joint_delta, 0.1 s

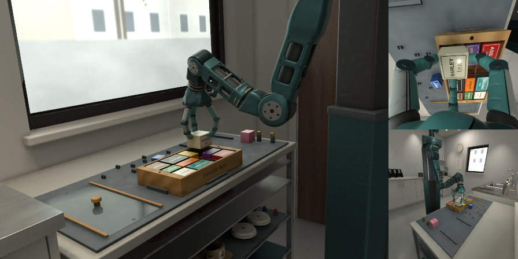R joints -34 12 116 -27 -95 -147, 425 177 114, 0 0 -100, -99 16 0, 63, tips 0 -40 152, 35 20 152, -33 19 152. Torso joints 707. Base. Camera -572 655 381, 88 -41 -22, -43 -90 -6

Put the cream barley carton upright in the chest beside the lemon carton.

R499499498502501503485t500508498i489490497m508495498 B500500500
